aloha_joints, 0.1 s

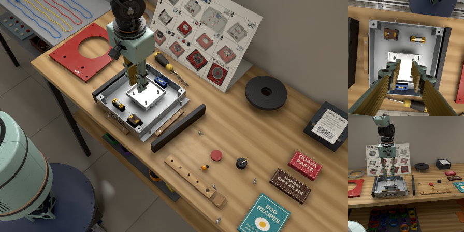R joints 78 21 128 3 31 -29, 155 -538 115, 2 1 -100, 78 63 3, 30. Torso joints 75. Base. Camera -534 -585 947, 54 -6 -84, -12 -99 0
[1.357, 0.367, 2.235, 0.045, 0.548, -0.506, 0.17, 0.075, 0.000, 0.000, 0.000]

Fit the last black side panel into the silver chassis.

[1.438, 0.397, 2.178, 0.004, 0.564, -0.534, 0.17, 0.075, 0.000, 0.000, 0.000]
